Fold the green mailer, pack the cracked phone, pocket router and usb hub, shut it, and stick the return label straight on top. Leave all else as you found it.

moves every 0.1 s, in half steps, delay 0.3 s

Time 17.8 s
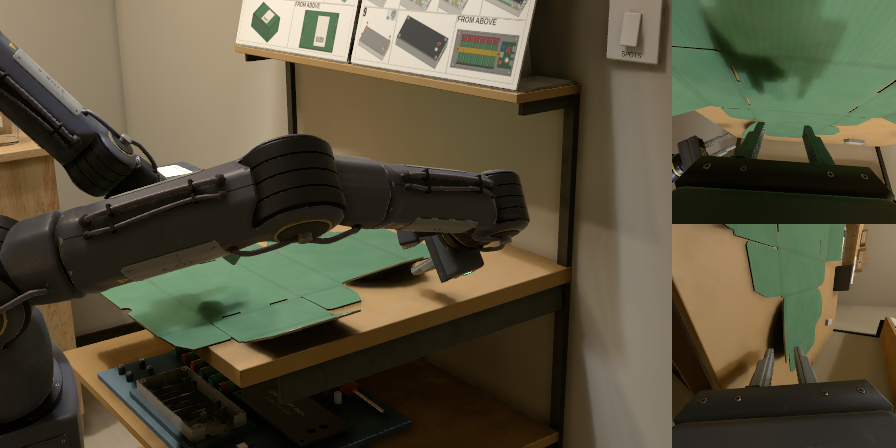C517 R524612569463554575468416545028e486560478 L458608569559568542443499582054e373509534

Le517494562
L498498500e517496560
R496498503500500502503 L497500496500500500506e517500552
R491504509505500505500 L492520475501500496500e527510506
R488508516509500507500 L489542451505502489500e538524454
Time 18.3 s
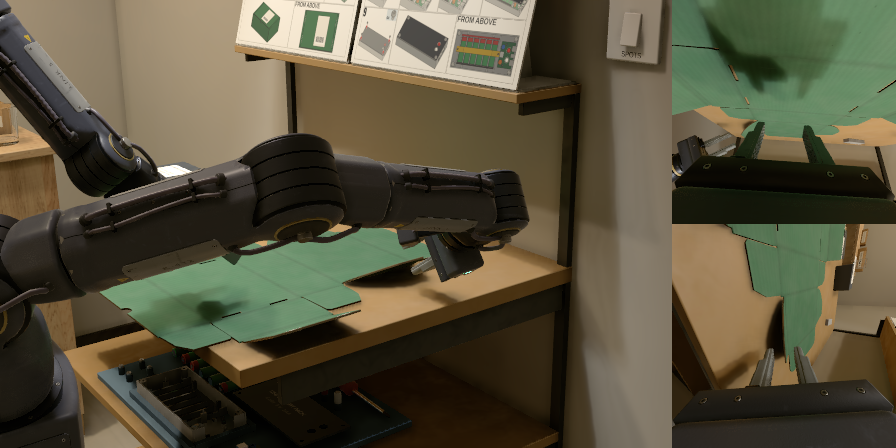C517 R524612569463555575468417545028e486560478 L458608569560568542443499582054e377505550

R490508512507500505500 L490552455e542530442
R495502505 L493548481
L495530497
hold
L498500500
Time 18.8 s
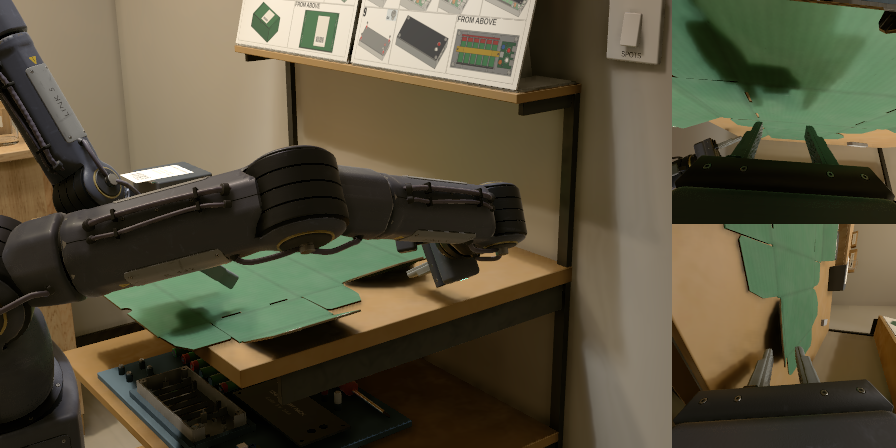C517 R523614571460550577472413541031e487563479 L456617561563564544443500582060e386510547

hold
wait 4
L496498503
hold
hold
hold
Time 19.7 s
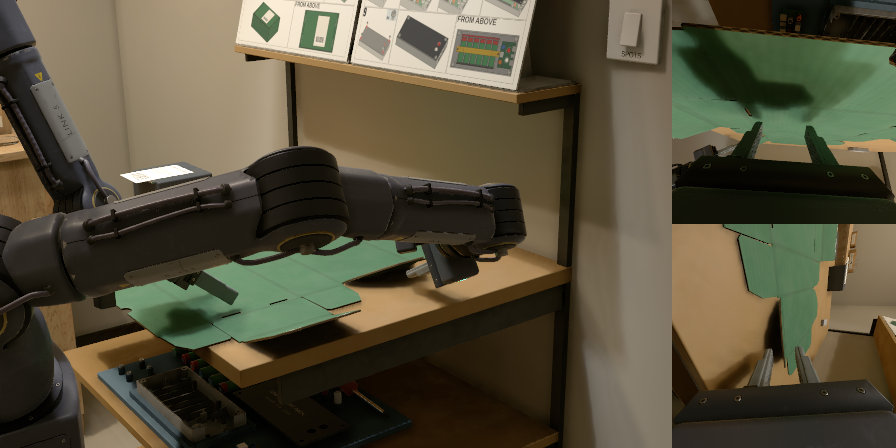C517 R523614571460550577472413541031e487563479 L456620561563565543443500582060e388511546

R495504507502498502494 L498504500
R492510515505498503493 L500508500
R489514522 L500510500
R485514524 L498510500
R485512522 L498508500
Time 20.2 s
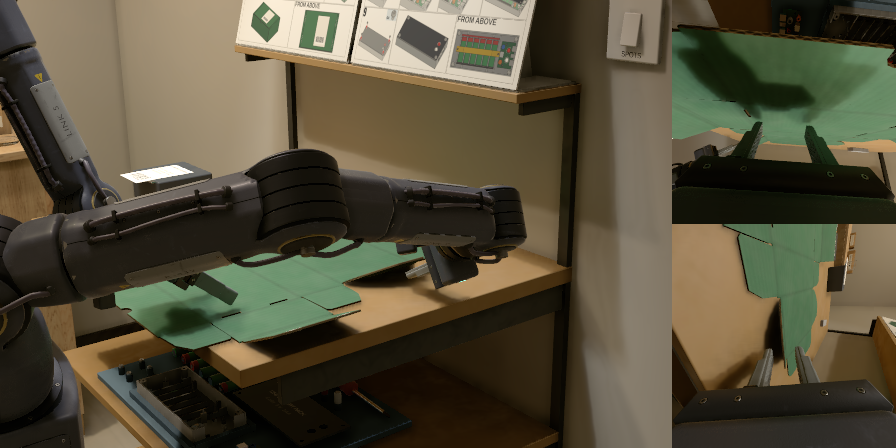C517 R522615572459549577472413540031e487564479 L456620562563565543444500583060e388511546

R486508518 L498508500
R493502509
hold
hold
R498498500500500500476
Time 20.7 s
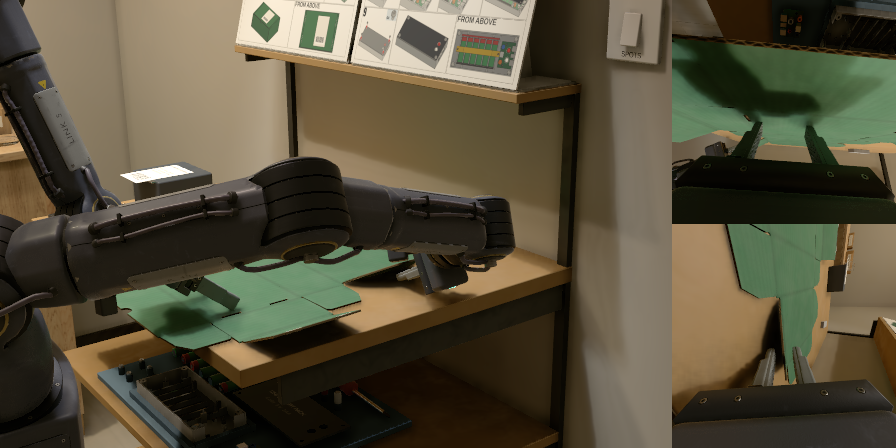C517 R520618578459548578473412539024e488567482 L457622562563564543444500583060e390512545

hold
hold
hold
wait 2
R498492500503500495500
R496484499509500489500
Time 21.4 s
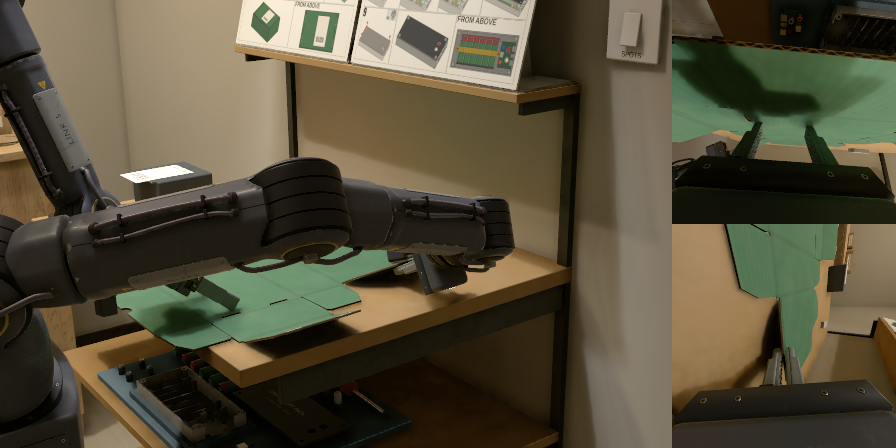C517 R520618578459548578473412539002e488567482 L457622561564564544444500583060e390513545

R493472495514500482500
R491464493519500475500
R487458492520500469500
R484456490520500469500
R482456488522500471500
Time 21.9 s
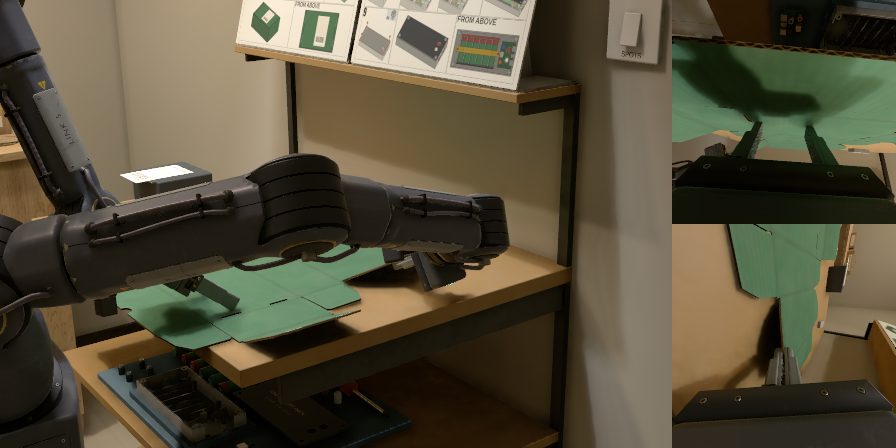C517 R519615577462546580466412534002e487565478 L457622561564564544444500583060e390513545

R482460486525498474500
R482466486529494478500
R482470486529492480500
R480472485529490480500
R480472485529490480500
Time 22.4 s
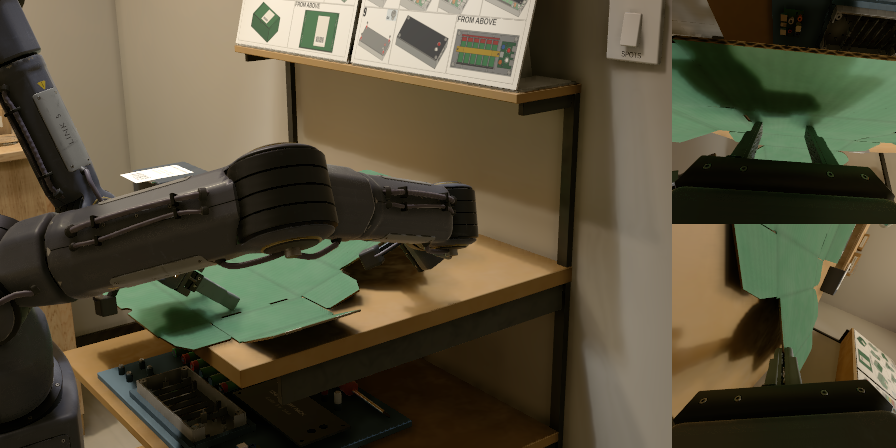C517 R515605575474538589442420517002e484559464 L457622561564564544444500583060e390513545

R478474485531488479500
R478474485529488480500
R477476483529488478500
R477478483529486478500
R475480483527486478500
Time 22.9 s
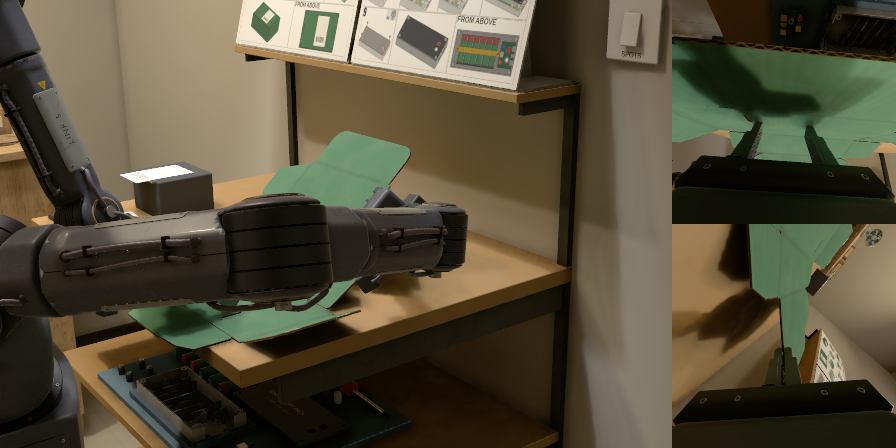C517 R510597570472516595426433489002e483571452 L457622561564564544444500583060e390513545

R475480481527486476500
R473482482527486476500
R475484483525484476500e497542496
R473486482525484476500
R471486482525482474500
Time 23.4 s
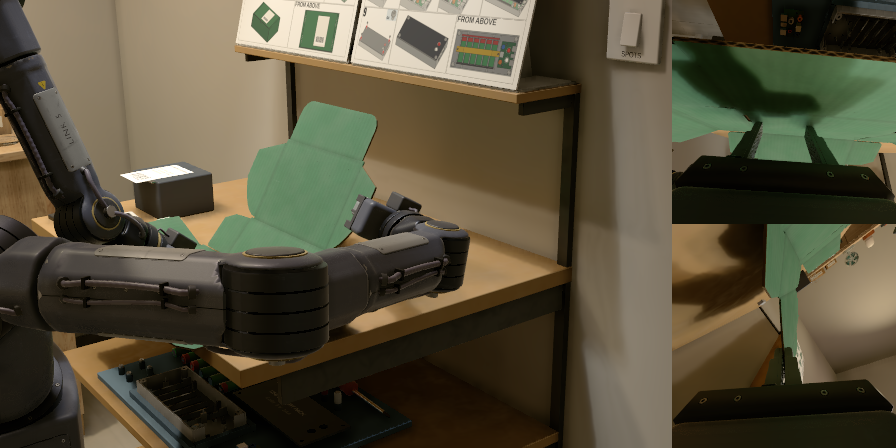C517 R505592566463501593418453468002e482580448 L457622561564564544444500583060e390513545

R471488482523482475500
R471490482523482475500
R469490480522482473500
R467492480520484473500
R465494479520486471500
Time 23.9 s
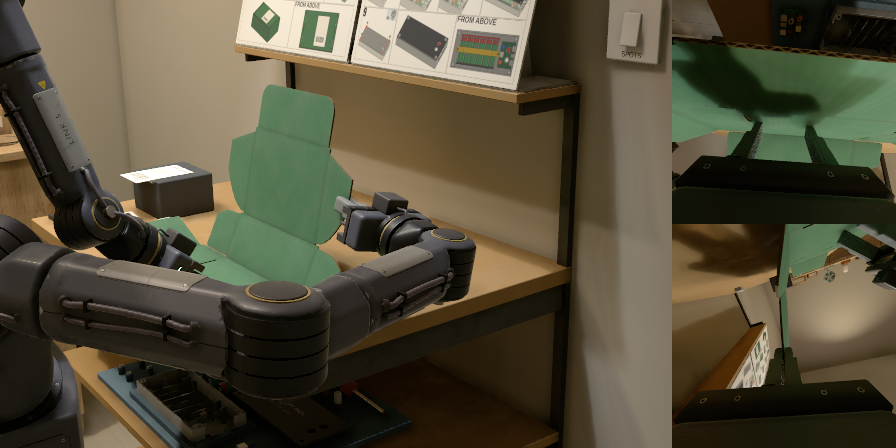C517 R499589561449491586416481448002e482588448 L457622561564564544444500583060e390512545

R464496477520484469500
R465498479518484469500
R465502479518486469500
R465504479518486469500
R465506479516486467500
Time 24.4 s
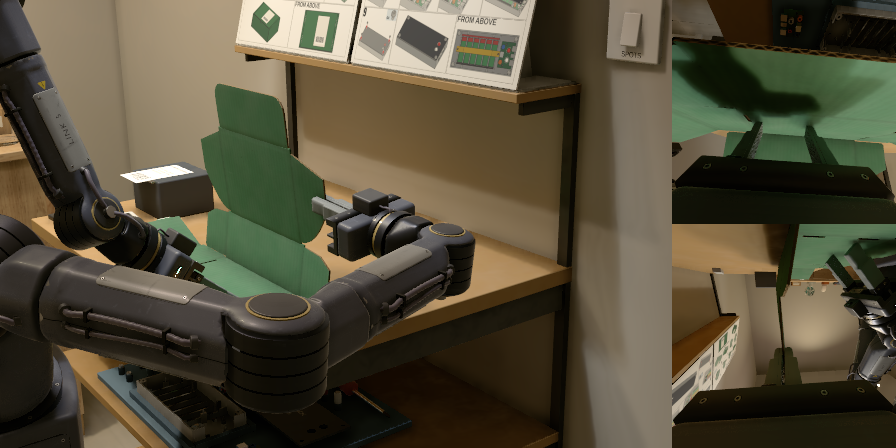C517 R490587556435491576424513437002e482591448 L457622561564564544444500583060e390512545

R465508479516484467500 L496508503
R465510479516486467500
R467512480513486466500
R467514480513486466500
R467516482513488466500
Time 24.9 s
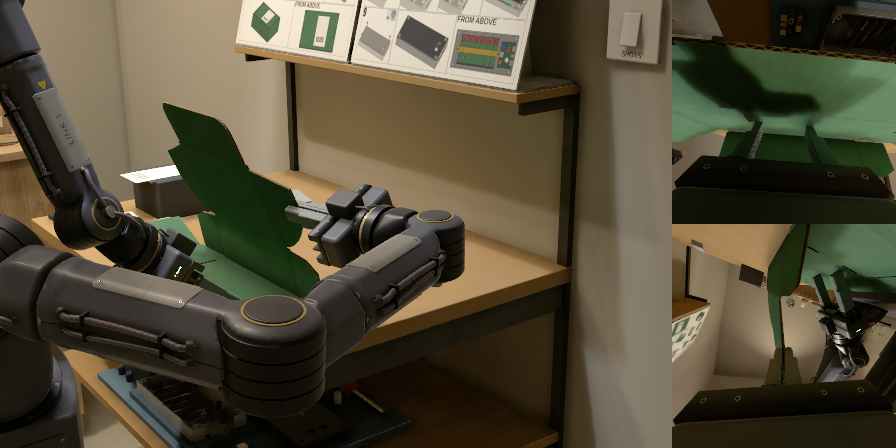C517 R482588550425500566440542432002e482591446 L457622561564564544444500583060e390513545

R467518482513490466500
R469520482511488464500
R469522484511490464500
R474522486510492468500
R480518489507494475500
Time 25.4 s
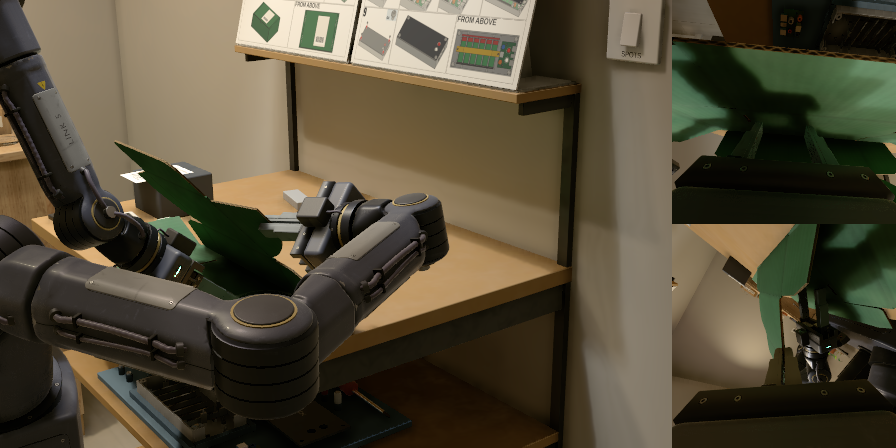C517 R473592545421516559464566434002e480589443 L457622561564564544444500583060e390513545

R487510494504496483500
R493504497501498492500e497504496
R496502499
R496502501499498496500
L496508501498500502500
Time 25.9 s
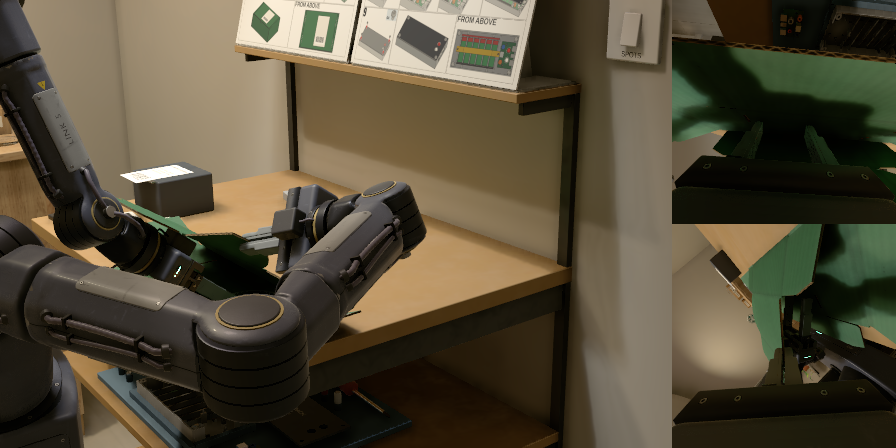C517 R468596541423530556485577438002e478588439 L457622562564563544443500582060e390513545

hold
hold
R503494504495500505500
R509488509492502515500
R518482514489502524500
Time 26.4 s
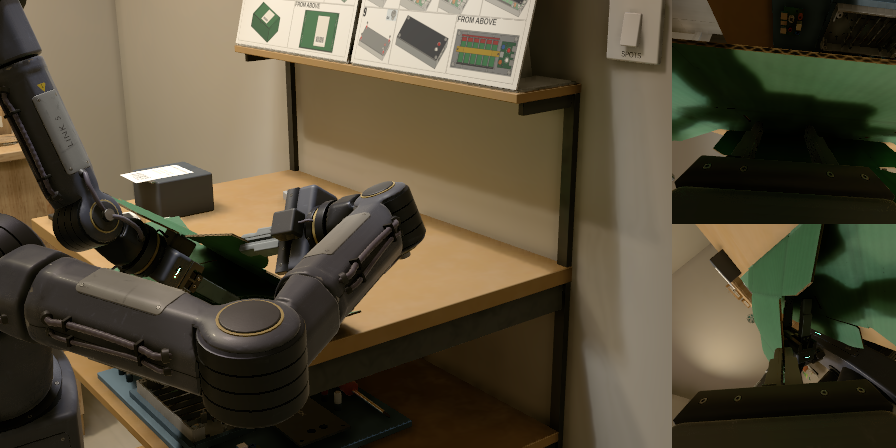C517 R467596541423531556485577438002e478588439 L457622561564563544444500583060e391513544

R524480515486504530500
R527480516484506533500
R527480518484508533500
R527482518484508533500
R527484518484508533500
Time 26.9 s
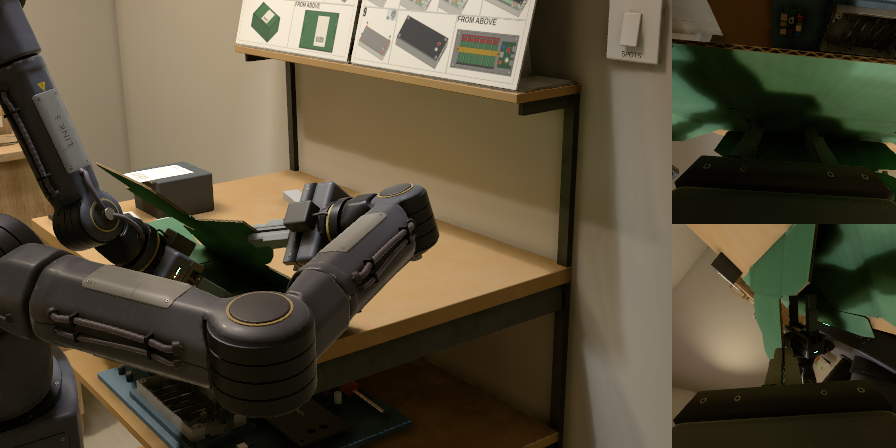C517 R472593544420520556469566432002e481588444 L457622561564563544444500583060e390512545

R527486518484508533500
R529488520484508533500
R529490520482508533500
R527492520482508531500
R527494518482508531500
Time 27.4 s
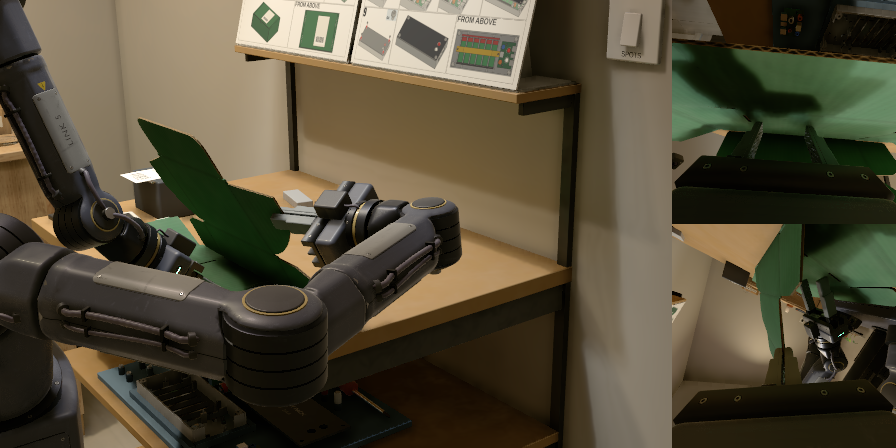C517 R478589548420506560449545427002e482589448 L457622561564563544444500583060e390512545

R529496520480508533500
R529498520480508531500
R527500520480510531500
R527502520480510531500
R527504520478510531500
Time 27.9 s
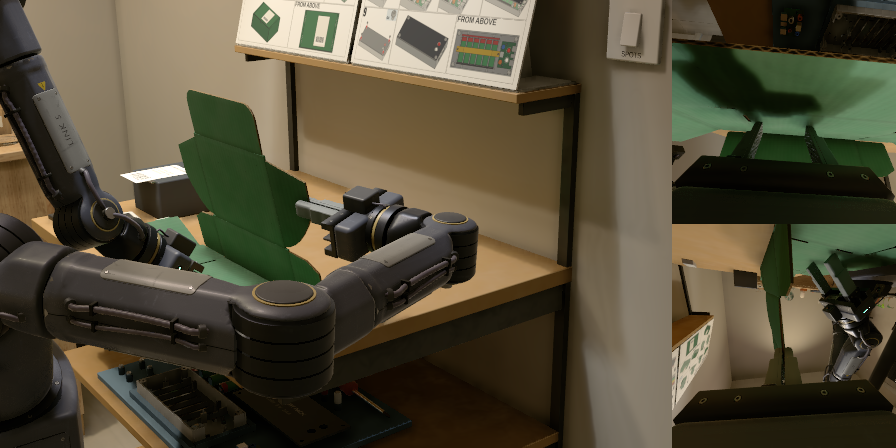C517 R487587553425494566434516427002e484589452 L457622561564563544444500583060e390512545

R529506520478510531500
R529508520478510529500
R529510522476512530500
R531512522476514528500
R534516524476510528500
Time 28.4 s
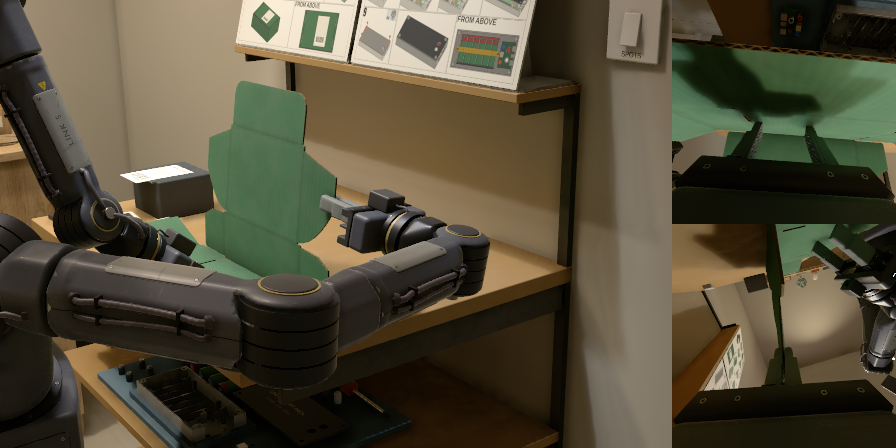C517 R495587559435488575427483433002e485588454 L457622561564563544444500583060e390512545

R534520526478506527500
R529520522481504525500
R520516515486502518500
R509508509
hold
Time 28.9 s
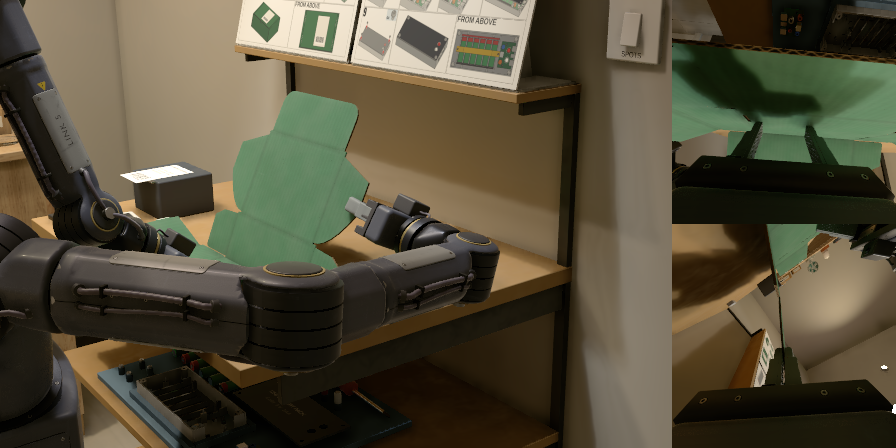C517 R505592566445489583431449448002e486586459 L457622561564563544444500583060e390512545

R498500500
hold
R498500500500500502528
hold
R496500501500500500500
hold
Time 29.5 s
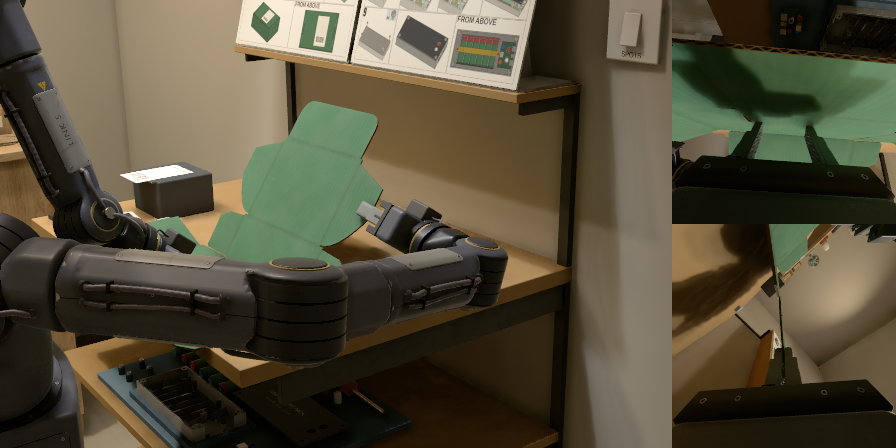C517 R507593567446490584434443450002e487586461 L457622561564563544444500583060e390512545

hold
hold
hold
hold
R501496494
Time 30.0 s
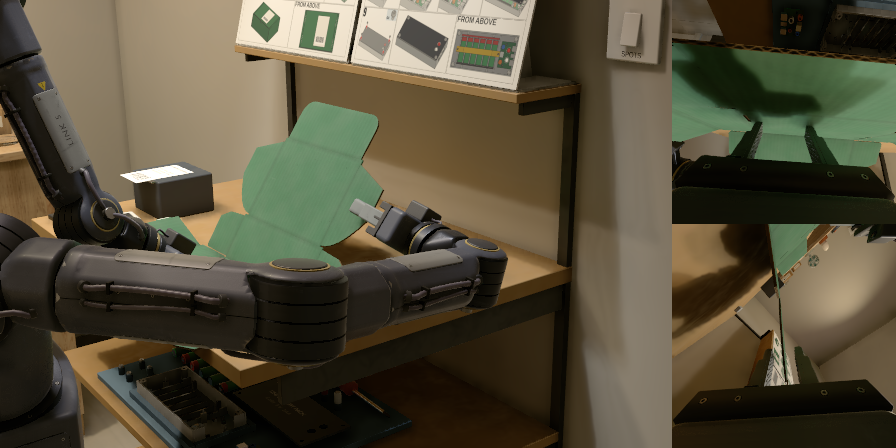C517 R507593567446489583435443450030e487586461 L457622561564563544444500583060e390512545

R519494461496500501500
R535490430490502501503e491486467
R519492433480504501500
R492494457470506502506
R472494476464506503500
R465498483462508503508
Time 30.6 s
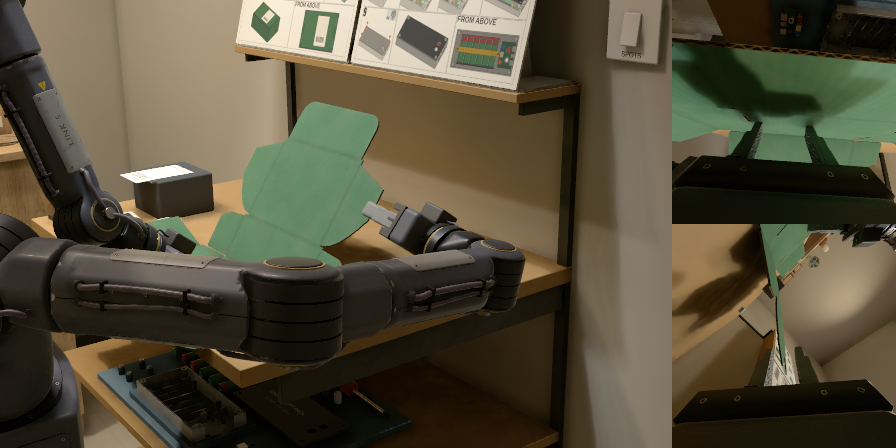C517 R512592557447493585434440454030e486584457 L457622561564563544444500583060e390513545

R462498487460508502500
R460498489460508502511
R462498487462506503500
R462498485462506503503
R462498487462506503500
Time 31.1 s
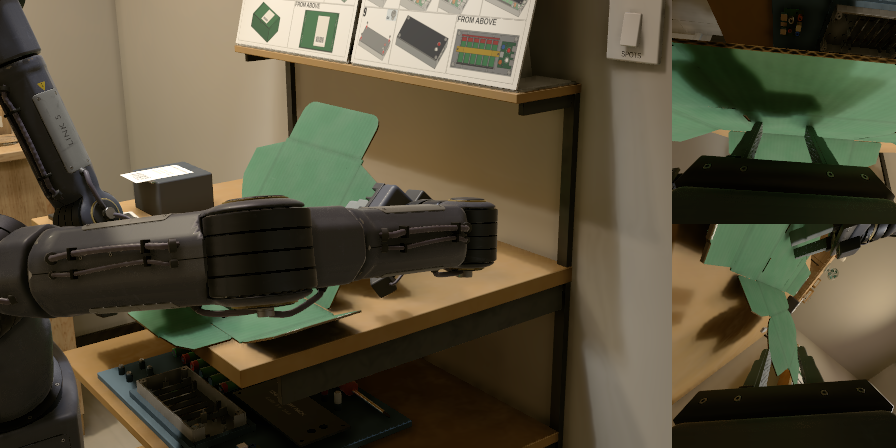C517 R504592551453521586434427482041e480566446 L457622561564563544443500582060e390513545

R462496487462506503500
R462498487462508501500
R462498487462508501505
R460498489462508501500
R461500493462508501505
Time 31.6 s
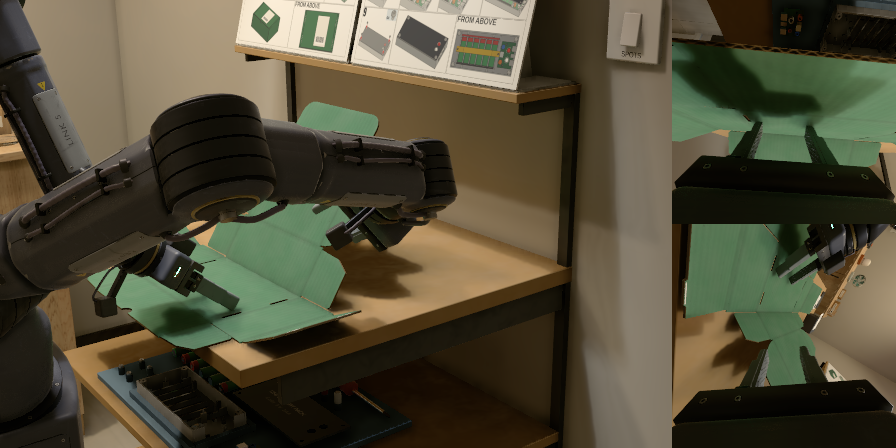C517 R495592548457548576436424512044e471544446 L457622561564563544443500582060e390513545

R462502501463508497500
R463506511463508493506
R463510525464510489500
R465514537466512487506
R468516543467512484500
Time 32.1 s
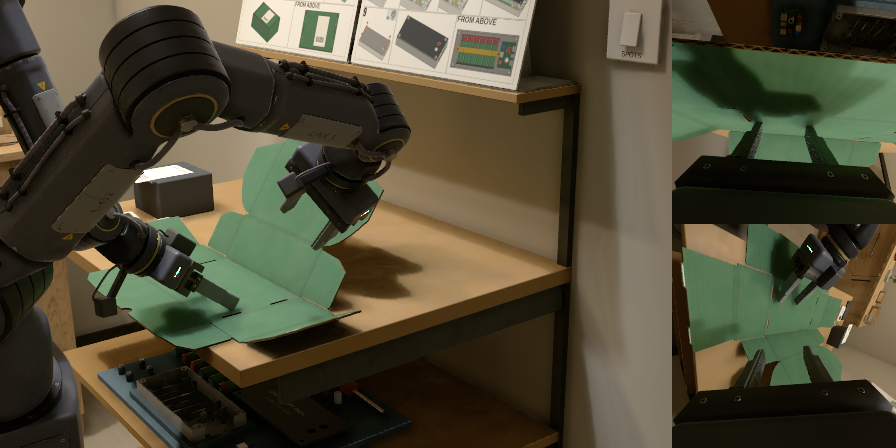C517 R485592546463572558438434543060e461527453 L457622561564563544443500582060e390513545

R466518545467512482506
R466518545467512482500
R466516545467512482506
R468516545467512482500
R468518545467512482506
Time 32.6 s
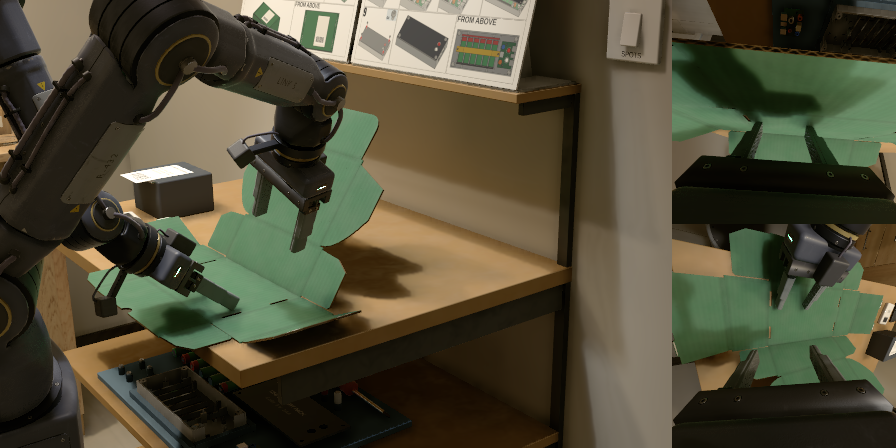C517 R476597556479591535437460567072e457518467 L457622561564563544443500582060e390513545

R466526545467512482500
R469540541469510484500e507518592
R476570528478508489500e515528579
R490592512491504495500
R494584503498500498500
